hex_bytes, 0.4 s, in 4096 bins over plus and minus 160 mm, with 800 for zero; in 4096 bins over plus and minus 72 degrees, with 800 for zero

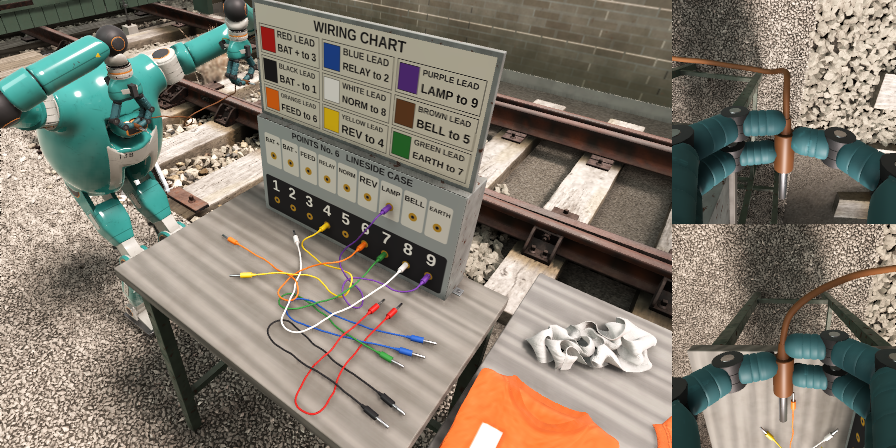R -547 590 1179, 0 100 0, 57 0 82, 5, tips 0 -12 127, 12 8 130, -12 11 131. L -305 596 1526, -1 100 1, 57 0 82, 4, tips 0 12 128, 12 -7 130, -12 -11 131. Base. Camera 1705, 1 62 79, 100 -1 0

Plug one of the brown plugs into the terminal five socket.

800800800800800800FFF800800800800800800800800800800800800800800800FFF80080080080080080080080080079E6B284B
